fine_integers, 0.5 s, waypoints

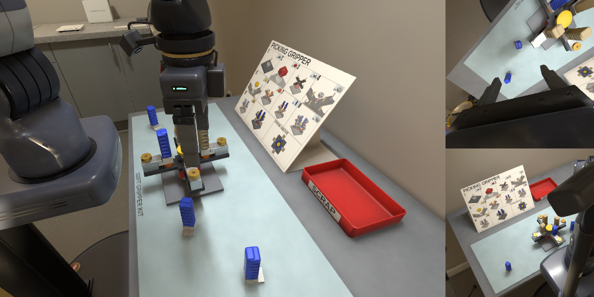R 342 -183 260, 0 -1 -100, 39 92 0, 87. Base. Camera 293 -478 466, 23 76 -61, 95 -31 -3
34152,-18254,25983,6211,30771,-85,8679,0,0,0

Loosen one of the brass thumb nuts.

33795,-13559,23700,20260,23953,4,3279,23,-2,3
